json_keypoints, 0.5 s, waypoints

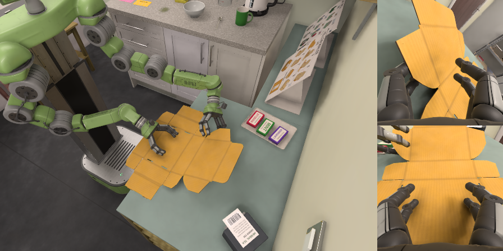R 542 -11 30, 89 0 -45, 0 -100 0, 100, tips 18 -58 147, 18 58 146, -18 60 146, -18 -57 146. L 722 106 75, 38 -83 -41, -63 -56 54, 63, tips 18 38 147, 18 -42 147, -18 -38 147, -18 38 146. Base. Camera 940 -464 976, -31 50 -81, 88 48 -4
{"right": {"points": [435.3, -10.5, 84.0, 542.6, 49.3, 29.7, 542.1, -71.0, 29.6], "thumb": [18.4, -58.2, 146.8], "index": [18.4, 58.1, 146.4], "middle": [-18.4, 59.6, 146.2], "ring": [-18.4, -56.5, 146.2]}, "left": {"points": [676.4, 205.9, 123.9, 695.6, 83.2, 97.1, 748.4, 129.6, 52.2], "thumb": [18.4, 37.6, 146.6], "index": [18.4, -41.7, 147.1], "middle": [-18.4, -37.7, 147.1], "ring": [-18.4, 37.9, 146.2]}, "base": [0.0, 0.0, 0.000]}

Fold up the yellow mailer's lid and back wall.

{"right": {"points": [434.4, -11.8, 73.0, 540.6, 47.6, 16.2, 539.9, -72.8, 16.7], "thumb": [18.4, -58.3, 146.8], "index": [18.4, 58.4, 147.2], "middle": [-18.4, 57.9, 147.1], "ring": [-18.4, -58.5, 147.2]}, "left": {"points": [634.1, 221.8, 146.4, 634.6, 98.7, 126.5, 695.2, 120.8, 106.2], "thumb": [18.4, 37.8, 146.7], "index": [18.4, -34.4, 146.3], "middle": [-18.4, -38.0, 147.1], "ring": [-18.4, 38.0, 146.2]}, "base": [0.7, 0.0, 0.000]}
